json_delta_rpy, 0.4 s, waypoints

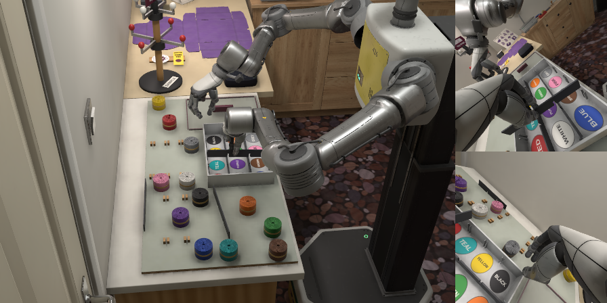R 610 -210 127, 0 0 -100, 98 19 0, 19, tips 16 33 135, 25 69 135, 7 68 135, -11 44 71. L 525 -20 102, 7 -4 -100, 2 100 -4, 0, tips 17 -42 134, 26 -56 135, 6 -56 135, -11 -46 60. Base. Camera 698 1384 1217, -8 -78 -62, -99 10 0

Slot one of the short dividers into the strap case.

{"right": {"position": {"x": 0.0, "y": -0.2, "z": -0.1}, "thumb": {"thumb_x": -0.1, "thumb_y": 0.1, "thumb_z": 0.0}, "middle": {"middle_x": 0.0, "middle_y": -0.2, "middle_z": 0.0}, "ring": {"ring_x": 0.0, "ring_y": 0.2, "ring_z": -0.3}}, "left": {"position": {"x": -3.9, "y": -0.3, "z": -7.2}, "rotation": {"roll": 0.6, "pitch": -0.3, "yaw": 0.3}, "thumb": {"thumb_x": -1.0, "thumb_y": -15.9, "thumb_z": -6.0}, "index": {"index_x": -2.6, "index_y": 9.4, "index_z": -3.8}, "middle": {"middle_x": 0.3, "middle_y": 7.7, "middle_z": -3.8}, "ring": {"ring_x": 0.0, "ring_y": 0.0, "ring_z": -0.1}}}
